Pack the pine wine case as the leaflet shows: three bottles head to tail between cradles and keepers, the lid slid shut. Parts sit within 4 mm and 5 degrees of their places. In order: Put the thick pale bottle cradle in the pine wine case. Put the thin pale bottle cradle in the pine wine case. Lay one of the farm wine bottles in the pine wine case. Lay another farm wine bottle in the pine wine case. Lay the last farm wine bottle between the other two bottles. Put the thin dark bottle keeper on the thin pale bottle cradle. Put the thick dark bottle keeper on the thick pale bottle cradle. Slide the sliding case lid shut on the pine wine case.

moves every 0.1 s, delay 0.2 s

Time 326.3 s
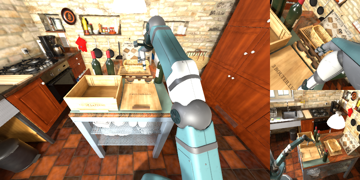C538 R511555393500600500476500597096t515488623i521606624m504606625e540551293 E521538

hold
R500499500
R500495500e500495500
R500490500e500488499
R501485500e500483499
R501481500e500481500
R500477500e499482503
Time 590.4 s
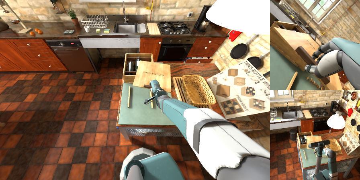C555 R531633352498590544495456590013t523536624i523566625m503561624e540537239 E575555

R492500487502498499500
R489501482502497499500
R486501479501497499500
R486501478501497499500
R485501479502496499500
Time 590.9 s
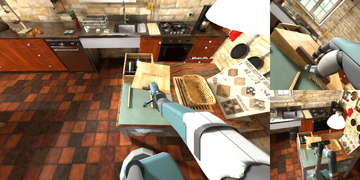C555 R527634346498590544492456589013t523536624i523566625m503561624e539535235 E575555

R485502479502496499500
R485502478501496499500
R485501478501496499500
R486501478501496499500
R485502478502496499500
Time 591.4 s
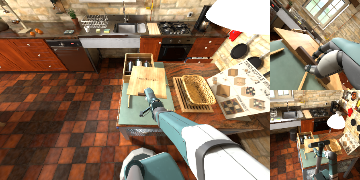C555 R519635334496589544484455588013t523535624i523566625m503561624e538533229 E575555

R485502479502496499500
R485503479501496499500
R487504481501496499500
R491508487
R495510494501499500500
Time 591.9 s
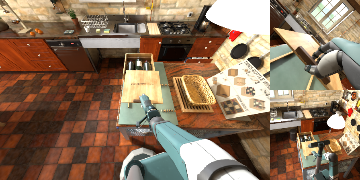C555 R512637322493589544476455586013t523535624i523566625m503561624e537531224 E575555

R498508498
hold
R500499499502500500500
hold
hold
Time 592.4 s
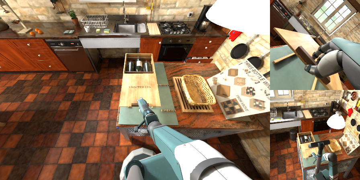C555 R510641320492589544475455586013t523535624i523566625m503561624e536532226 E575555

hold
hold
hold
hold
hold
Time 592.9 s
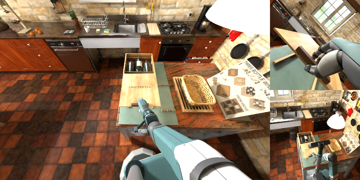C555 R510641320492589544474455586013t523536624i523566625m503561624e536532226 E575555

R501502500
R501506500
R501507501
R500506500
R498504500500500501500
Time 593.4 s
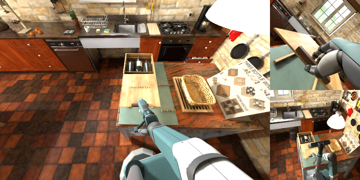C555 R510643320493589544475455586013t523535624i523566625m503561624e535533229 E575555

R497502500
R497501500499500501500
R498501500498500501500
R500501500498501501500
R500502500
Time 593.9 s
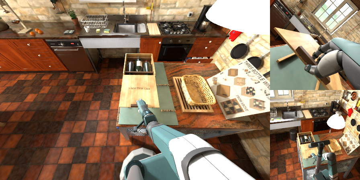C555 R508645320491591541475458587013t523536624i523566625m503561624e535534230 E575555

R500501500500500500500
hold
hold
R501499502
R501499505500501500500
